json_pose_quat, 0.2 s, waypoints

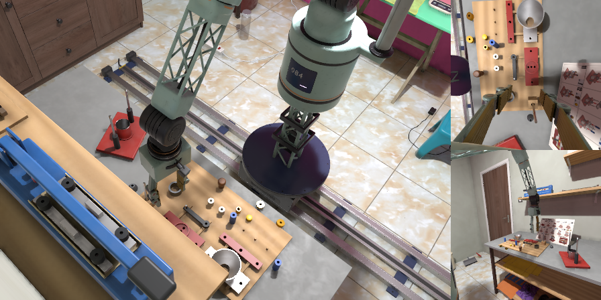R 864 -7 169, -1 -1 -100, 98 -18 -1, 80. Camera 1284 482 1262, -49 -34 -80, -65 76 7
{"arm": {"position": [0.864, -0.007, 0.169], "rotation": [0.001, 0.767, 0.641, -0.009], "gripper": 0.080}}

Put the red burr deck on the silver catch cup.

{"arm": {"position": [0.881, 0.038, 0.131], "rotation": [0.001, 0.727, 0.687, 0.000]}}
